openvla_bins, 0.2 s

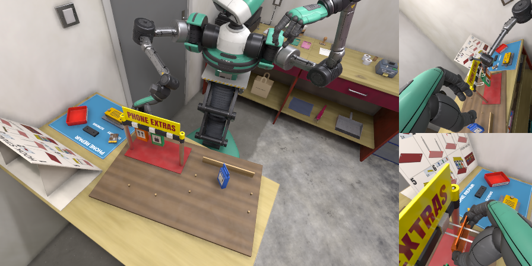R -250 -36 856, -16 95 28, -96 -21 19, 47, tips 15 15 124, 24 77 125, 7 77 125, -10 43 56, -22 42 51. L 276 -307 678, -34 65 68, 92 8 39, 24, tips 15 -27 125, 24 -66 126, 6 -66 125, -10 -40 66, -21 -39 60. Base. Camera 808, 8 -65 -75

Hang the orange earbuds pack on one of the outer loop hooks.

128 128 128 128 128 128 86 128 127 128 128 129 128 128 128 128 128 128 128 128 128 128 128 128 128 128 128 128 64 128 128 128 128 128 128 128 128 128 128 128 128 128 128 128 128 128 128
